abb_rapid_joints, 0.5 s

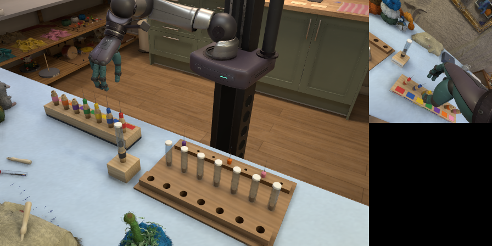R joints 70 81 108 106 -94 71 30, 555 -82 208, 0 0 -100, 99 16 0, 45, tips 15 17 124, 24 77 125, 6 77 125, -10 40 66, -21 39 60. Torso joints 760. Base. Camera 1062 639 666, -63 -52 -58, -64 77 1
MoveAbsJ [70.3,81.1,107.5,105.6,-94.4,71.4,29.6], vmax, fine, tool0;
g_MoveTo 45.3;
Set_thumb [14.9,16.8,124.3];
Set_index [23.9,77.0,125.3];
Set_middle [5.9,77.2,124.9];
Set_ring [-9.7,40.1,65.9];
Set_little [-21.1,39.2,59.6];
Set_torso [760.2];
Set_base [0.0,0.0,0.0];

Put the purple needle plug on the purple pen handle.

MoveAbsJ [59.0,76.3,104.7,118.7,-101.0,73.6,55.9], vmax, fine, tool0;
g_MoveTo 45.0;
Set_thumb [15.0,16.2,124.5];
Set_index [23.9,76.8,125.3];
Set_middle [5.9,77.5,125.1];
Set_ring [-9.8,40.0,65.8];
Set_little [-21.6,39.4,59.1];
Set_base [0.1,0.2,0.0];
